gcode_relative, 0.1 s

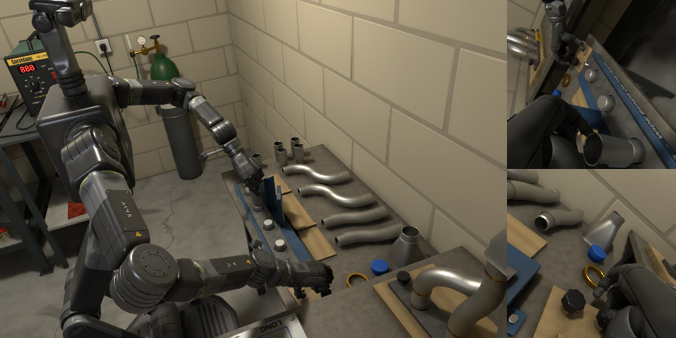R 451 -411 30, 26 0 -97, 97 0 26, 43, tips 15 7 119, 15 87 120, 6 44 74, -10 40 66, -21 39 60. L 417 -21 119, 34 0 -94, 0 100 0, 19, tips 15 -23 124, 15 -68 125, 6 -45 63, -10 -43 56, -22 -42 51. Base. Camera 181 -1060 876, 19 82 -53, 94 -31 -13

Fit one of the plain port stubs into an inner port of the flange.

T1 G91 G1 X0.0 Y0.0 Z0.0 A0.0 B0.0 C0.0 S44.8
T2 G91 G1 X0.5 Y0.1 Z-0.7 A-0.4 B0.8 C0.2 S3.5
